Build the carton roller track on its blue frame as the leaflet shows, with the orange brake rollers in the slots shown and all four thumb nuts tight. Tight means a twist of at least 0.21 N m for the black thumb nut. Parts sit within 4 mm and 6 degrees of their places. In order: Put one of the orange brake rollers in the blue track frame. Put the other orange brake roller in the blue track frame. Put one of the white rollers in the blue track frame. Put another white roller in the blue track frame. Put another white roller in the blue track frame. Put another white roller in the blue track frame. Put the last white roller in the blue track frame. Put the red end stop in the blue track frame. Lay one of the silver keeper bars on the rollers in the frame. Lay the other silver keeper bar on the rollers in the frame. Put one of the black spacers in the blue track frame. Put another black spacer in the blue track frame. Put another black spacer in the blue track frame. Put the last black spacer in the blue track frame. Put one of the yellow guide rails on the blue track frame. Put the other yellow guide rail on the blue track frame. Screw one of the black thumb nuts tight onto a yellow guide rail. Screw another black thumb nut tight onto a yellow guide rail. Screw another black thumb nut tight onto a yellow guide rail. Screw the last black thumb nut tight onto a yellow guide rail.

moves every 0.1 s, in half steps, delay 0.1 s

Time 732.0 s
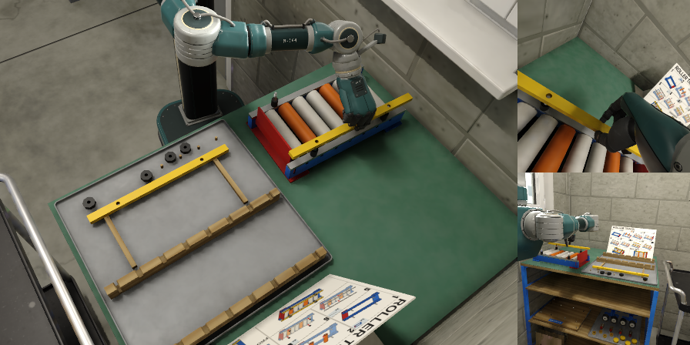C559 R570724426499600497548498412007t516531624i516561626m507545563r490543556l478542551e474670440

R500508502
R500518502
R500522502
R500520502t501512496i501488496
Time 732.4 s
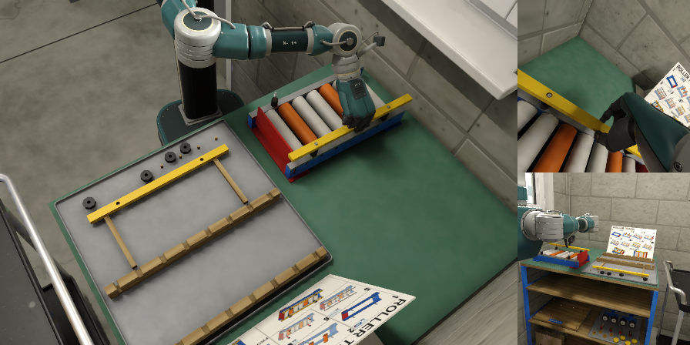C559 R570728426499600497548498412007t516531624i516561626m507545563r490543556l478542551e474672440

Rt500504499i500496499
R500502502500502498500t500499500i500501500
Rt500499500
R498498502500500500500t500499500i500502500
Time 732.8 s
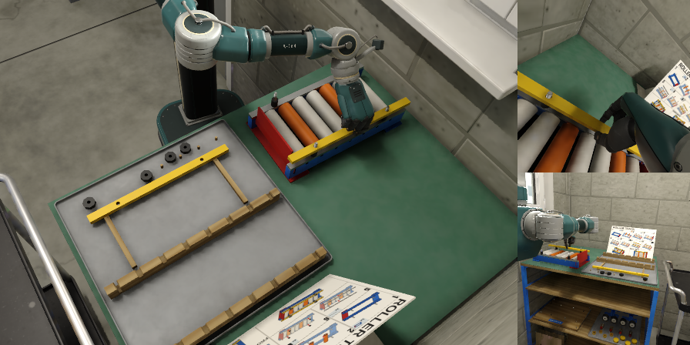C559 R570729426500600497548498412010t515529625i516563626m507545563r490543556l478542551e474673440

Rt501498500i500502500
Rt501495500i500506500m500500502r500499501l500499501
Rt500495500r500500503l501497503
Rt499498500m500498507r500499504l500499504
R500496502i499501500m500498508r500497504l501498504
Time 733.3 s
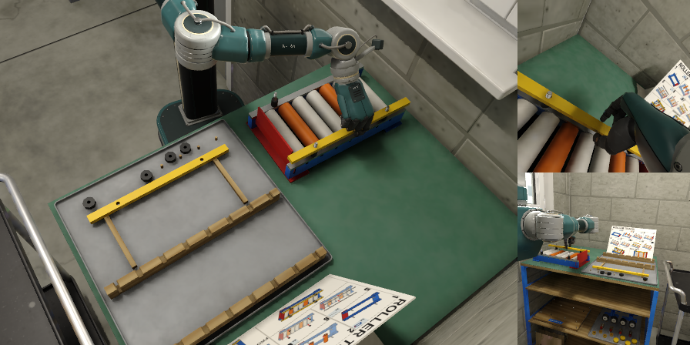C559 R570729426499600497548498412017t515525625i516568626m507544566r490542559l478540553e474673440

R494474502m499499508r500498506l501499505
R484452499498498500500t500501500i499499500l501499504
R451448488t500501500l500501503e452468476
R419460480500498500500m500500501r500500502l500500502e422468466
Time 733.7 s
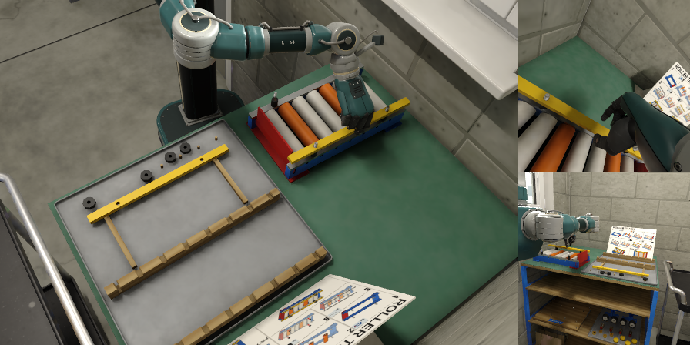C559 R567722426500600496549497413016t515525625i515569626m506543573r490540564l479539558e469669438

R398476472502498500500
R394492470
R394498470502498500500r500500501
R394502472502496500500e387502482
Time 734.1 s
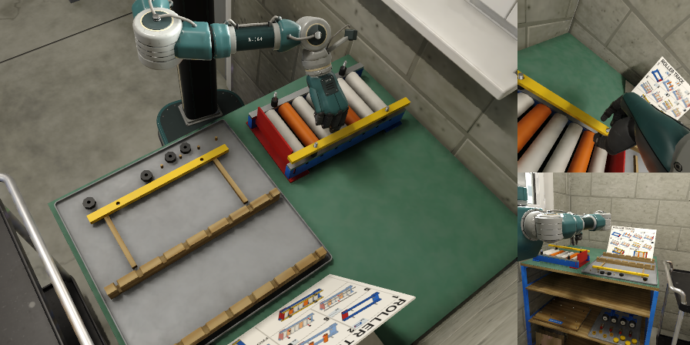C559 R546718419500600497549497413015t515526625i515568626m506543573r490540566l478539559e447667431

R394500472e386500490
R394500470502498502500m500501501e392500498
R394502470502496502500e393504506
R394500470e393502514
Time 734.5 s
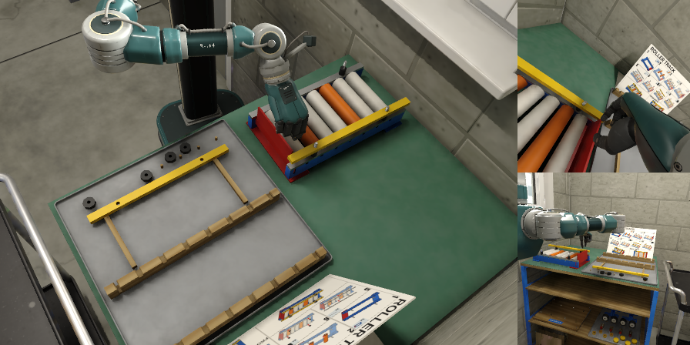C559 R523718413500600498551498414015t515526625i515568626m506543574r490540566l478539559e423667431

R394498472500498500500e390504522
R394498472500498500500e396506528
R396498472502496500500e395504536
R396500472e405506541
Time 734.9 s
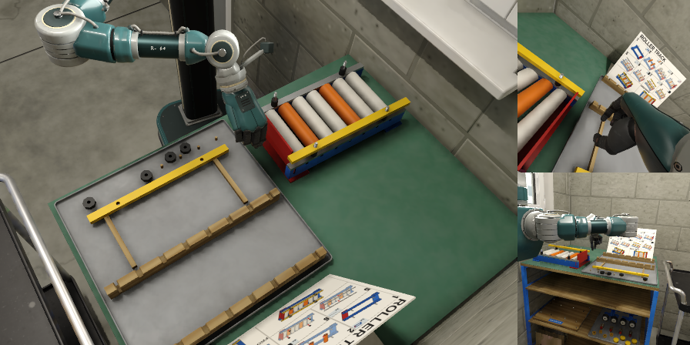C559 R500718407500600499553499415015t515526625i515568626m506544574r490540566l478539559e400668437

R394500470e406508547
R394498470500498500500e414502552
R394502472
R396500472502496500500
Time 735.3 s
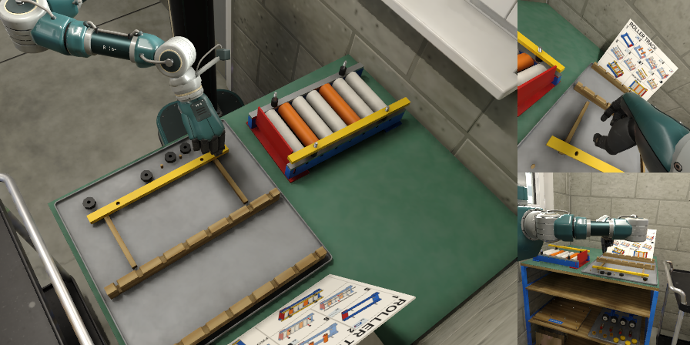C559 R477719400500600499555499416015t515526625i515568626m506544574r490540566l478539559e381669448

R396506470
R402518471500498502500
R427550481500498502500
R455576489
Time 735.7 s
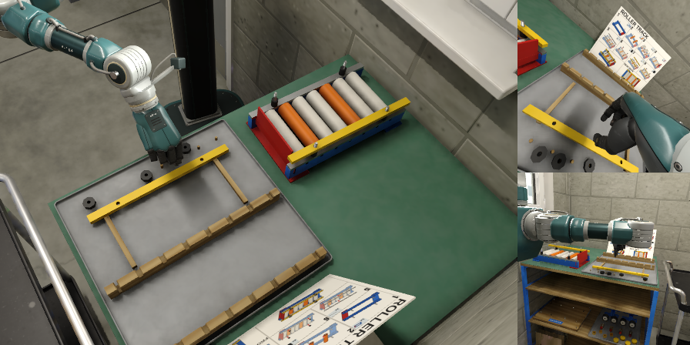C559 R454724394500600500557500418015t515526625i515568626m506544574r490540566l478539559e370671459

R480578495
R494558500
R502532504
hold
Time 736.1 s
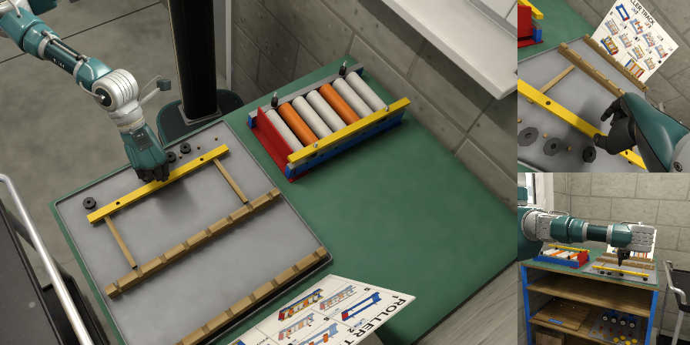C559 R451737393500600501557501418015t515526625i515568626m506544574r490540566l478539559e369674459

hold
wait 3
R502498502
R504498500
hold
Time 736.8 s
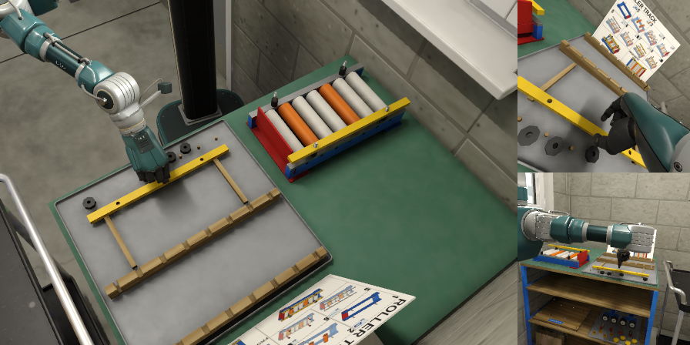C559 R451737393500600500557500418015t515526625i515568626m506544574r490540566l478539559e369674459

R502498502
hold
hold
R500516504
R500534504e502498496
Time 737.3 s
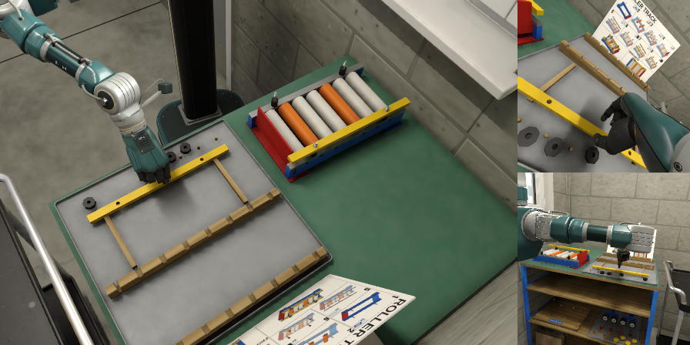C559 R451738393500600500557500418015t515526625i515568626m506544574r490540566l478539559e370675459

R500542502500502500500e504504496
R502534500t500503500i500495500e502504496
R502522502t500506500i501492500e502506498
R500506502
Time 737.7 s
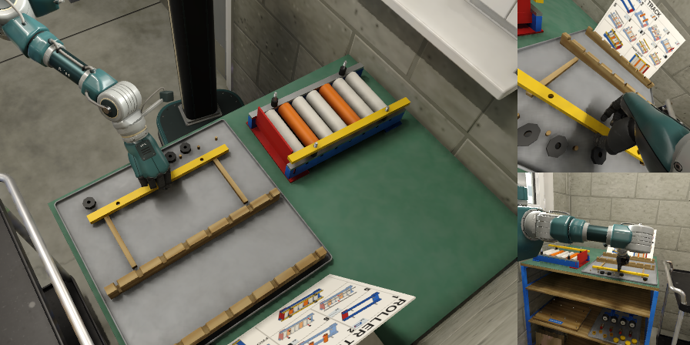C559 R451745393500600500556500417011t515528625i515564626m506544574r490540566l478539559e371675458

Rt500505500
R500500504500502500500t500504499i501493498
Rt501509497i502487496m500500497r500500498l501501498
R502500502t501514495i502483494r500500497
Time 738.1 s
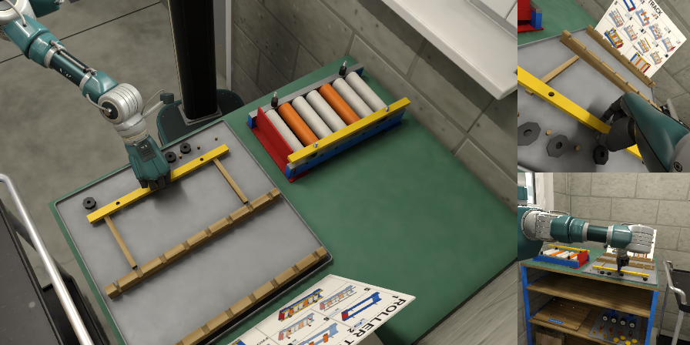C559 R451745393500600501555500417007t515530625i516562626m506544574r490540566l478539559e370675458

Rt501513496i502485495m500500497l501501497
Rt502516495i503484494m500500497r500500497
R502494502t502517495i503483494m500500497r500500497l500500498
R500472504m500500497l500500498
R500444504m500500497r500500497l500500498
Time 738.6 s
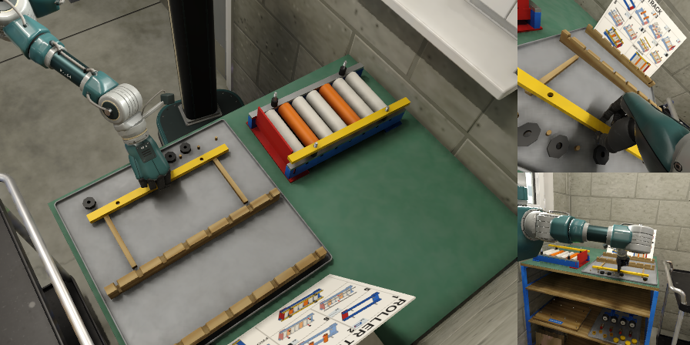C559 R451745393500600501555501417007t515530624i516560626m506544569r490540562l479540556e370675458

R502414504
R506396506m500500497r500501497l500501498
R523398520
R542414535m500500497r500501498l500501498
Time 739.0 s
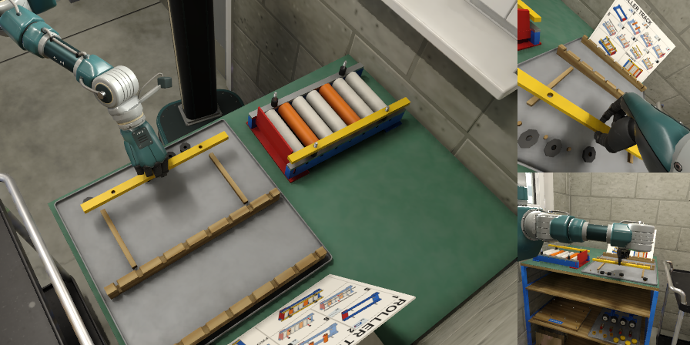C559 R453724394500600500555500417007t515530624i516560626m506544566r490541558l478541553e369672460

R566448553e522484478
R584478564e530486468
R591496571i503484494m500501498r500501499l500501499
R591498571500502500500
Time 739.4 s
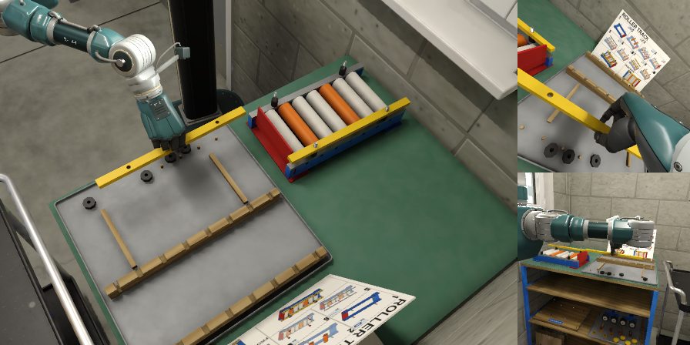C559 R469717406500600500555500417007t515530624i516560626m507545564r490541557l478541552e376669453

R589498573
R589500573r499501499
R589500573e576490451
R591498571
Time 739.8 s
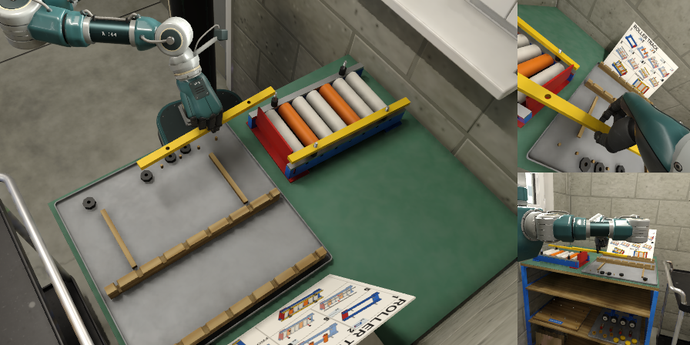C559 R486717419500600500554500416007t515531624i517560626m507545562r490542556l478542551e391668442

R591496571
R591498573
R589500573
R589500571500502500500e618490475
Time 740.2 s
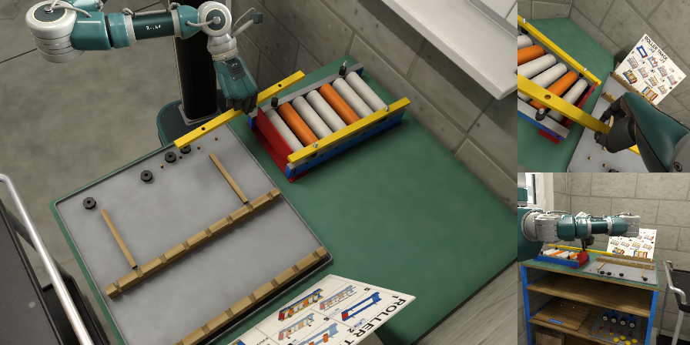C559 R505717434500600500555500416007t515531624i517560626m507545562r489542556l478542551e413667433

R589498571e620490483
R589498571t503517494i501484494e621494493
R589500573e622500503
R589498571e621498513
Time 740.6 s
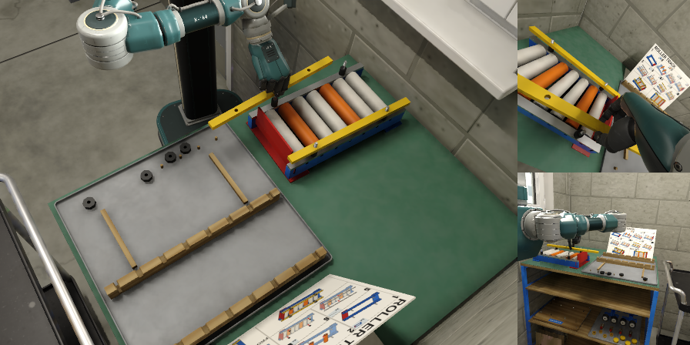C559 R526717450500600500554500416007t516531624i516560626m507545562r489542556l478542551e440665430

R589498571e617498521
R585502568e606498526
R564514553
R540522533500502498500
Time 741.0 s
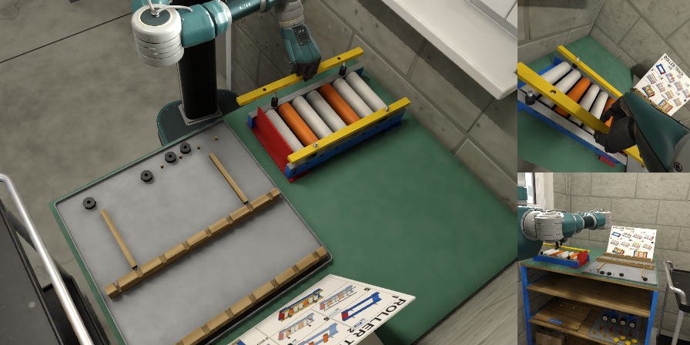C559 R544718463500600500554500416007t516531624i516560626m507545562r489542556l478542551e462665435

R517516515
R504506506500500500500
hold
hold
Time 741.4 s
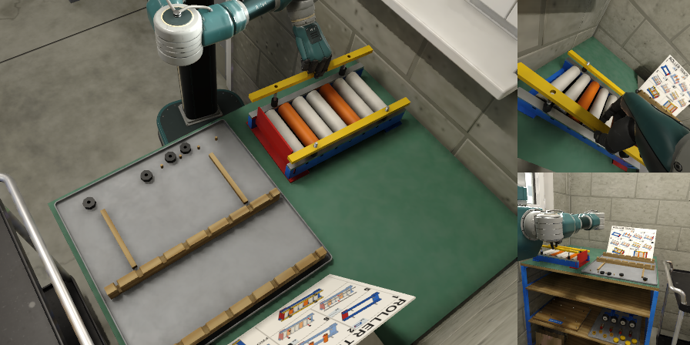C559 R546720465500600500553500415007t516531624i516560626m507545562r489542556l478542551e465666436

hold
hold
hold
R500500502
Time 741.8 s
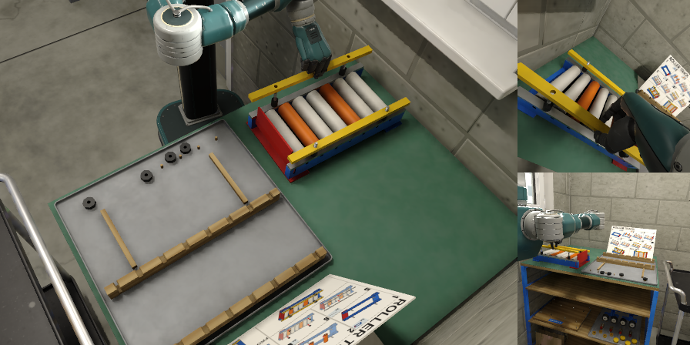C559 R546720465500600500553500415007t516531624i516560626m507545562r489542556l478542551e465666436

hold
hold
hold
R500500502498498500500
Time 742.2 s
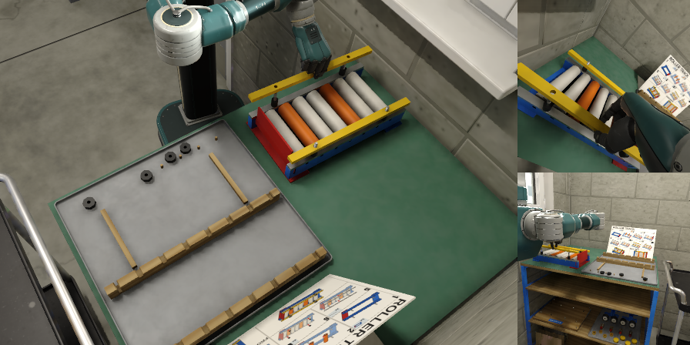C559 R546721465500600500553500415007t516531624i516560626m507545562r489542556l478542551e465667436

R500504502498494500500
R500506502498494500500t500517495i503483494
R500508502
R500508504
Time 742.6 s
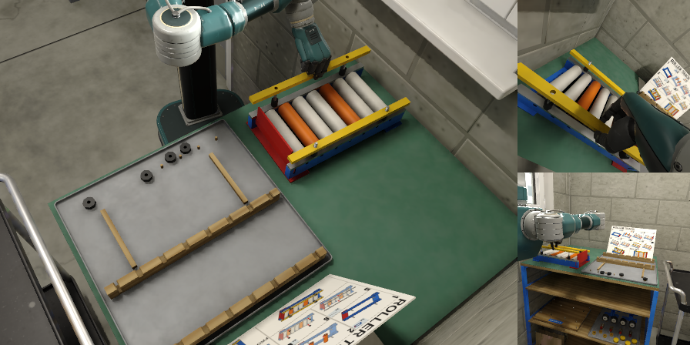C559 R546722465500600499556499417007t516531624i516560626m507545562r489542556l478542551e465667436

R500508504
R500508502
R500510502
R500500502
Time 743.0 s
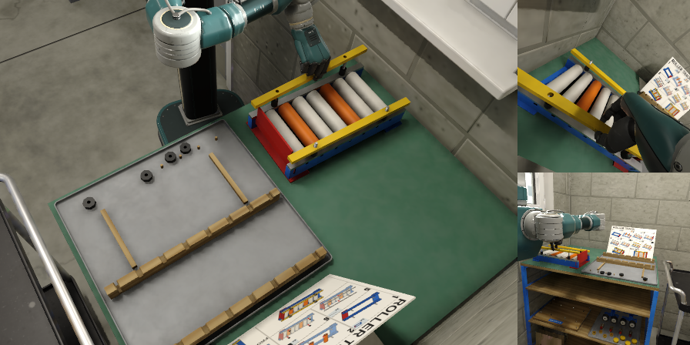C559 R546723465501600499556498417007t515531624i516560626m507545562r489542556l478542551e465668436

R500498502
hold
hold
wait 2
R500494502
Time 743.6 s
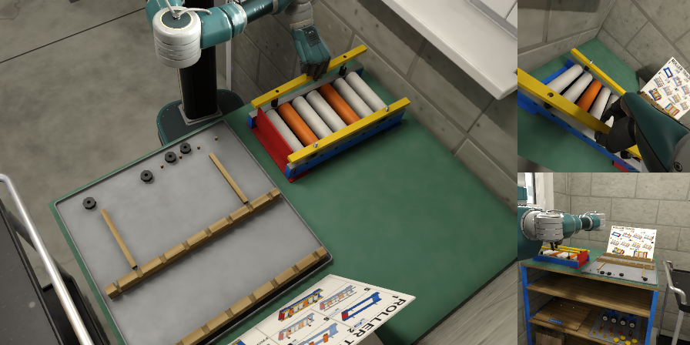C559 R546723465501600499556499417007t515531624i516560626m507545562r489542556l478542551e465668436

R500488502
R500488502
hold
hold
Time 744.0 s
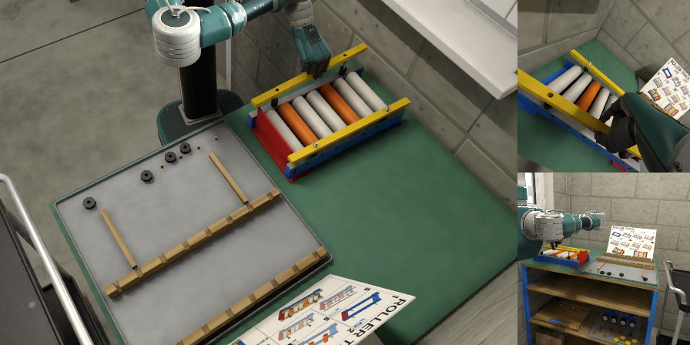C559 R546721465500600499556499417007t515531624i516560626m507545562r489542556l478542551e464667436

hold
R502500502500502498500
R502500500502504498500t503517495
R502500500502506498500
R502498500502506498500
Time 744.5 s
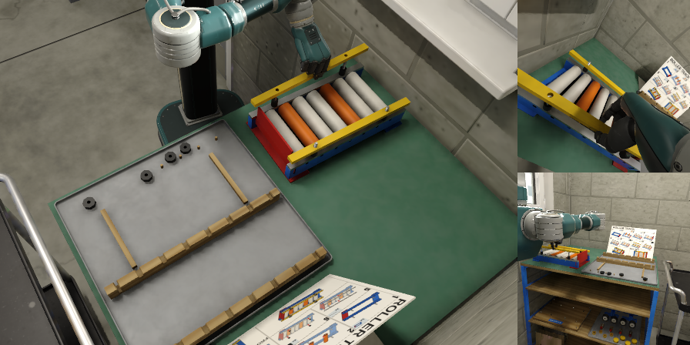C559 R546721464502600500553499415007t516531624i516560626m507545562r489542556l478542551e464668436

hold
hold
hold
R500502504498500502500
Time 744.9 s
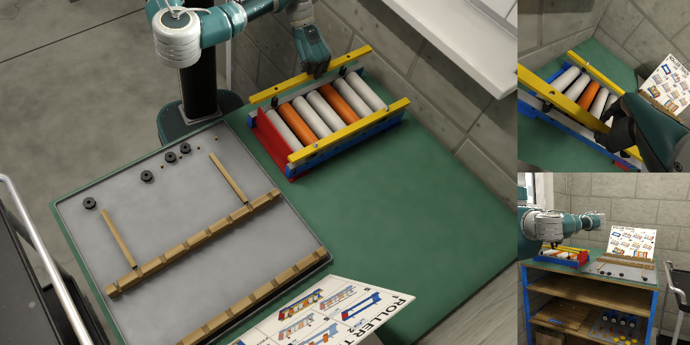C559 R546721464502600501552499415007t516531624i516560626m507545562r489542556l478542551e464668436

R500504504496496504500
R500506504496496504500
R500506504
R500506504
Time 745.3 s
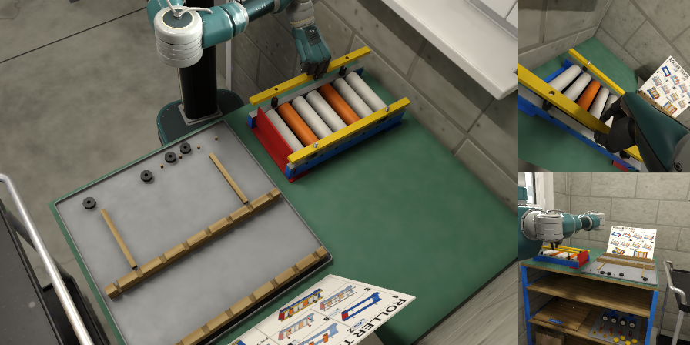C559 R546722465500600499554499416007t516531624i516560626m507545562r489542556l478542551e465668436

R500508504
R500508504
R500508502
hold
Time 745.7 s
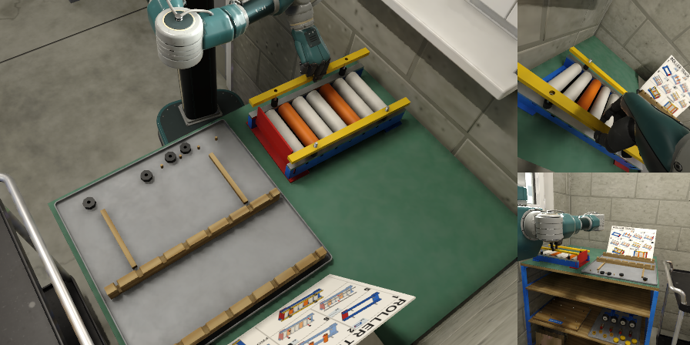C559 R546724465500600499554499416007t516531624i516560626m507545562r489542556l478542551e465669436

R500502502
hold
hold
hold
